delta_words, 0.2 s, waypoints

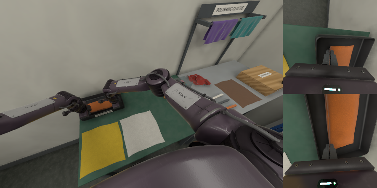R -203 658 452, -11 95 29, -35 -31 88, 2. L -400 659 377, -11 95 29, -35 -31 89, 2. Base. Camera 684, 0 76 66, 100 0 0

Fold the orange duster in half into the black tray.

R right 0 tipaway 0 open 12 L left 1 tipaway 0 open 12 B500500500
